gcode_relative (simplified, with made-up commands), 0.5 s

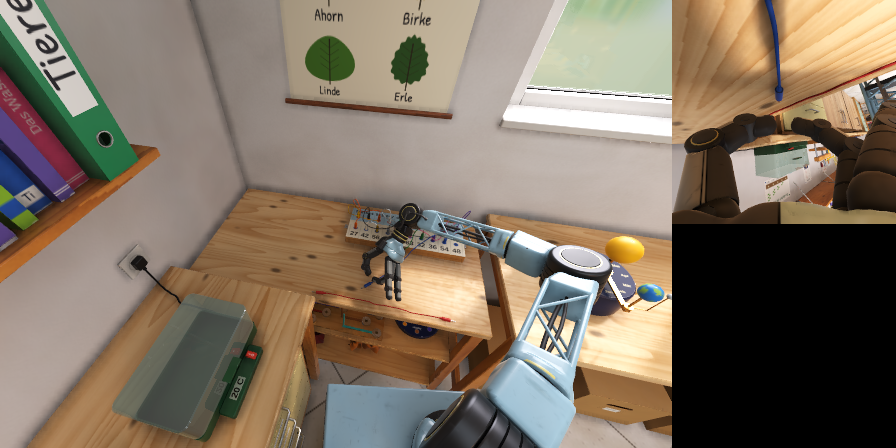R 600 107 52, -51 51 -69, -80 -57 17, 17, tips 0 -22 158, 30 123 159, 0 19 160, -30 122 159. Base. Camera 20 207 931, 70 4 -72, 5 -100 0

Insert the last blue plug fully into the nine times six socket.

G91 G1 X-4.5 Y4.8 Z-37.3 A0.0 B0.0 C0.0 S17.1
